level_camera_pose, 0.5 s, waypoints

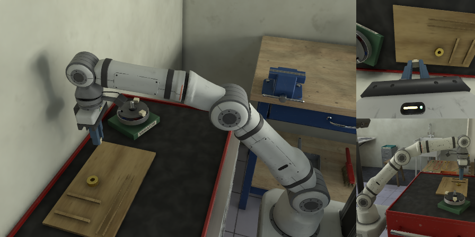R -229 606 675, 0 100 0, -12 0 -99, 17. Base. Camera 708, 0 62 78, 100 0 0
R443651419500600500488500401017 B500500500

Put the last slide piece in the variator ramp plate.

R449647453501600500527500404010
